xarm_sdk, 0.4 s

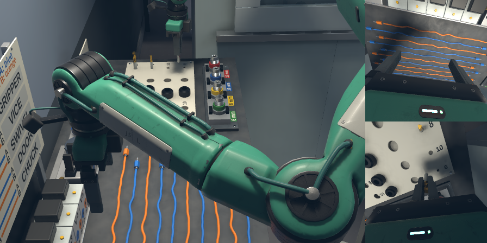R 503 -506 964, 1 0 -100, -25 -97 0, 9. L 619 295 1118, 0 0 -100, 0 -100 0, 110. Base. Camera 456 890 1676, 2 -81 -59, -100 -1 -2
right.set_servo_cartesian([502.9, -505.8, 963.8, 179.9, -0.4, -14.5])
right.set_gripper_position(69)
left.set_servo_cartesian([618.6, 295.3, 1117.8, -180.0, 0.1, 0.0])
left.set_gripper_position(850)
base.move(0.0, 0.0, 0.0)

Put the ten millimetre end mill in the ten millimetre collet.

right.set_servo_cartesian([425.9, -444.1, 989.2, 180.0, 0.0, -14.5])
right.set_gripper_position(0)
left.set_servo_cartesian([618.7, 295.3, 1117.7, -180.0, 0.1, 0.0])
